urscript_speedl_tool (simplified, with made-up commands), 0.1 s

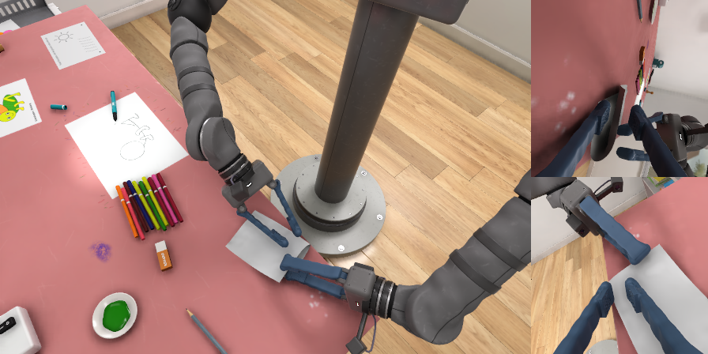R 52 652 292, 61 61 -51, -78 34 -53, 18. L 57 665 225, -86 32 40, -29 -95 14, 28. Camera 696, 1 83 56, 100 -1 0

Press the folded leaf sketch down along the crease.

right: speedl(in_tool([-0.024, 0.017, 0.056, -0.30, 0.08, 0.23]), a=5)
right: rq_move(218)
left: speedl(in_tool([0.000, 0.000, 0.001, 0.00, 0.00, 0.00]), a=5)
left: rq_move(195)
